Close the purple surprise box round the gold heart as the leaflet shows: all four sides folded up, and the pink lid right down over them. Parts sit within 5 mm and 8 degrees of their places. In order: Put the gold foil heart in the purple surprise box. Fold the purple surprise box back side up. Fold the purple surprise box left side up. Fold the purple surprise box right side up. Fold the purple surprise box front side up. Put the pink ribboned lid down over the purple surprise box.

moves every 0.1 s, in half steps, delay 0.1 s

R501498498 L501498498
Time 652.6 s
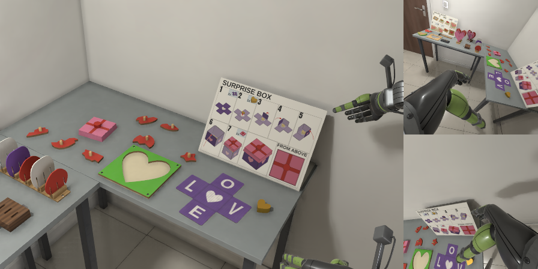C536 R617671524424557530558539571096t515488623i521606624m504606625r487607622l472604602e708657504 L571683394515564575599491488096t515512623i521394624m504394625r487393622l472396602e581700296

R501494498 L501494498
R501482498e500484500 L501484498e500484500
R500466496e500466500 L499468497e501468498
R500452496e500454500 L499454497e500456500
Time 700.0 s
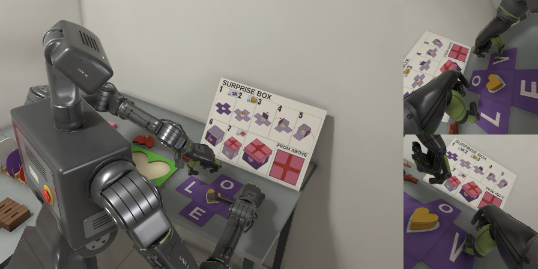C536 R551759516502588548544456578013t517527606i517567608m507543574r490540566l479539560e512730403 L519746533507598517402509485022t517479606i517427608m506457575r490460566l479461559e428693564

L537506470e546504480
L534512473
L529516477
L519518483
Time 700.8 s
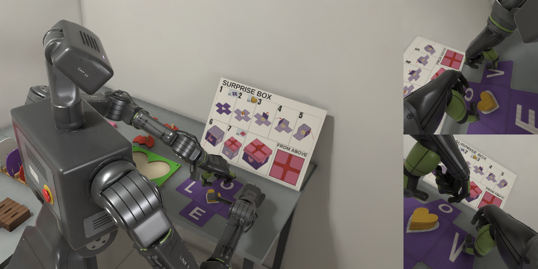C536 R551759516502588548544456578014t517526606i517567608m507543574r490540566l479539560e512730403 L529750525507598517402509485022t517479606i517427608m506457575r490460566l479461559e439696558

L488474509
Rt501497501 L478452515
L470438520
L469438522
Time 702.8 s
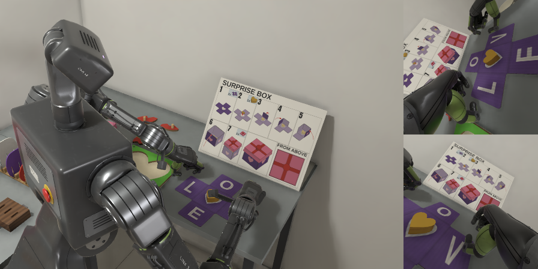C536 R551755514502588548544456578014t517526607i517567608m507543574r490540566l479539560e512729402 L502757544506598517402508485022t517479606i517427608m506457575r490460566l479461559e410693568

L496514500
hold
L498502499
hold
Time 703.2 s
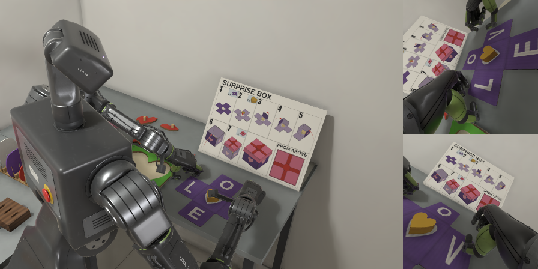C536 R551755514502588548544456578014t517526607i517567608m507543574r490540566l479539560e512729402 L502760544506598517402509485022t517479606i517427608m506457575r490460566l479461559e409695567

hold
hold
R497508501500502500500 L499506502500502500500
R497520501502504501500 L501516503
R498522499 L502518501500502500500
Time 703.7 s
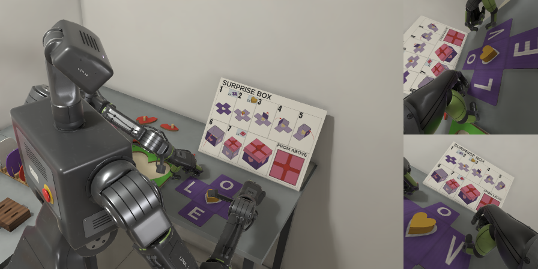C536 R551756515502588548544456578014t517526607i517567608m507543574r490540566l479539560e512730402 L502761544506598517401509485022t517479606i517427608m506457575r490460566l479461559e409695567

R500516500 L505514496
R498512499 L509506491
R498512499 L513504489
L514504487t501501501
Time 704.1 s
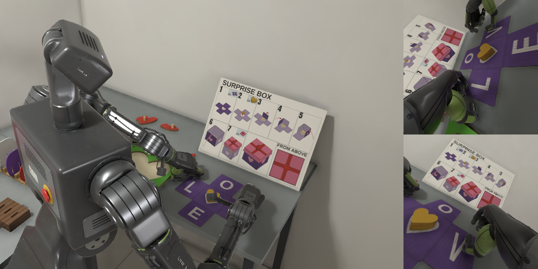C536 R551759515502587549546455577014t517526606i517567608m507543574r490540566l479539560e511730403 L503763544506598517401509486022t516479605i517427607m506457575r490460566l479461559e410696566

L512504491
L512502491
R498512499501500498500 L509500491t504500501
L508494493
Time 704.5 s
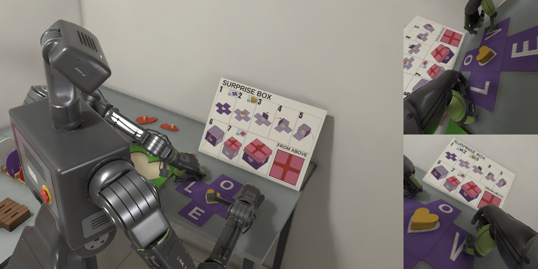C536 R551759515502587548546456577013t517527606i517567608m507543574r490540566l479539560e511730403 L505763543506598517401508486023t514480606i517427607m506457575r490460566l479461559e413697565

R498512499 L507488492t505499501
L507482492499500497500t506498500
L507474492
L510466490t506496498
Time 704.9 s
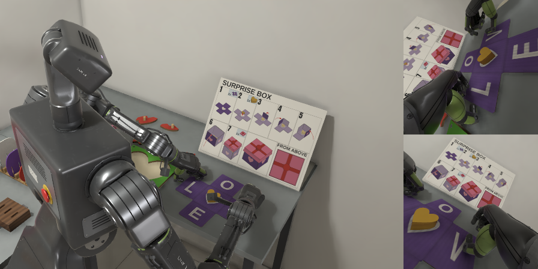C536 R551759515502588548545456578013t517527606i517567608m507543574r490540566l479539560e511730403 L505762543506598517401508486025t515482608i517427607m506457575r490460566l479461559e413697565

L517458486e519482506
Rt502499501 L524454481t505495497
L530456475
Rt502498501 L530460475t498500500
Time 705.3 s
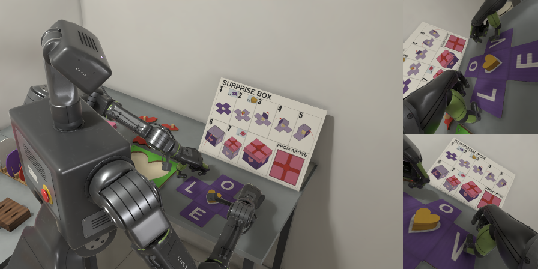C536 R551759515503588548545456578013t516527606i517567608m507543574r490540566l479539560e511730403 L508754541507598517401509486022t519479606i517427607m506457575r490460566l479461559e416694567

L532464476t497501501
Rt501497501 L535472474t497502501
L537478470
L538488469
